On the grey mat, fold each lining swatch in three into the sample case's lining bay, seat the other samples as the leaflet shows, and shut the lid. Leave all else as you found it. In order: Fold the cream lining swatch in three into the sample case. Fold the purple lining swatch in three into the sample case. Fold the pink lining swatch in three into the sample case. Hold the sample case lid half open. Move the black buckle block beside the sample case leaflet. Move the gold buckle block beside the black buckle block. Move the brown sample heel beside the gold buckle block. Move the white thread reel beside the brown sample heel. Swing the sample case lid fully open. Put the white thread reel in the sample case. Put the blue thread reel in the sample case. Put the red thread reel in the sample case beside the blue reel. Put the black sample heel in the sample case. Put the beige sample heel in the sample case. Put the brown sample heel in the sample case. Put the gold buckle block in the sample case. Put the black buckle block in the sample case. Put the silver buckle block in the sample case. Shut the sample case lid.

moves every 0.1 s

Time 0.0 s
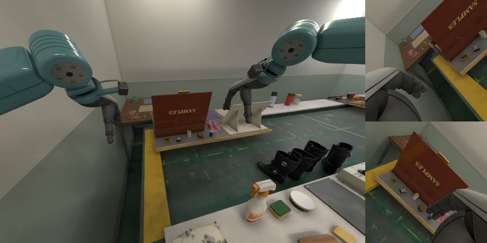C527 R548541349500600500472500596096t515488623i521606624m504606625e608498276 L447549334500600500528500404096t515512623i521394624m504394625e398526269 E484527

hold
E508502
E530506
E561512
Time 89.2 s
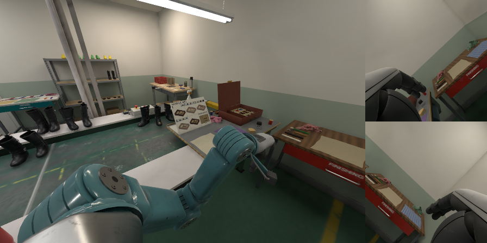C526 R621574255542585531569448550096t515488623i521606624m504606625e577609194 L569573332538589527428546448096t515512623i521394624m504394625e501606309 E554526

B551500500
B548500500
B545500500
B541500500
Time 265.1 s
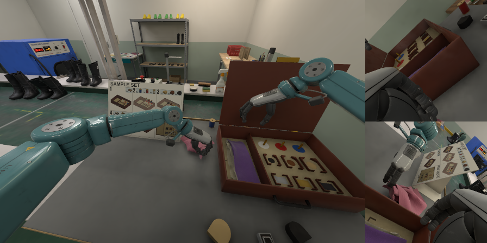C537 R573574350500600500408500539049t515515624i521579626m504579625e617546279 L521605334510599500401510503000t515456622i521448624m504445624e432553302 E500537

L491500484500501502500
L490500483500502502500
L489501481e485493498
L488501481500501502500
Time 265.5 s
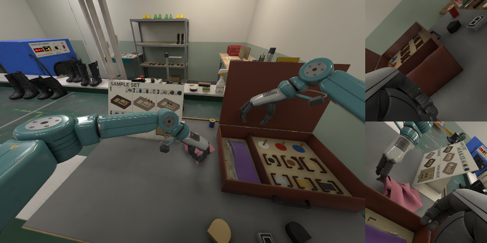C537 R573574350500600500408500539049t515515624i521579626m504579625e617546279 L516605326508600500400508505000t515456622i521448624m504445624e425551301 E500537

L487500481500501502500
L487500480499502502500
L487501480500502502500
L487501479500501502500
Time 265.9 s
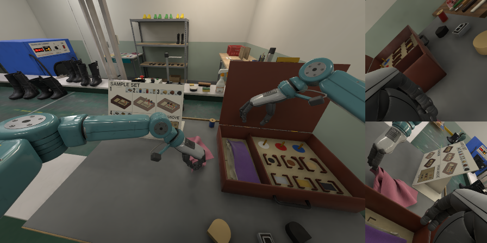C537 R573574350500600500408500539049t515515624i521579626m504579625e617546279 L511606317505600500400505507000t515456622i521448624m504445624e419549300 E500537

L486501479500501502500
L486501479500502502500
L487502480499502502500
L488501481499501502500e489493496
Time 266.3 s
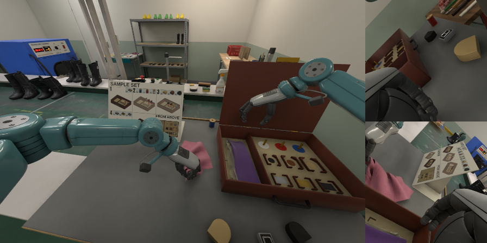C537 R573574350500600500408500539049t515515624i521579626m504579625e617546279 L505606308502600500400502510000t515456622i521448624m504445624e412547297 E500537

L489501481500501502500
L489502482500501502500
L489502482
L489502483500501500500
